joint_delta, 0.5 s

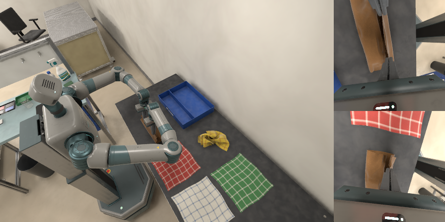R joints 71 26 -87 111 84 -92 -5, 462 -67 60, -21 0 -98, -98 0 21, 2. L joints 73 29 -89 112 85 -90 -7, 463 89 60, -22 0 -98, -98 0 22, 2. Torso joints 751. Base. Camera 322 -797 1150, 23 60 -77, 85 -50 -13

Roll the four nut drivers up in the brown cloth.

R504475513372569475400498 L503471514366574472396498
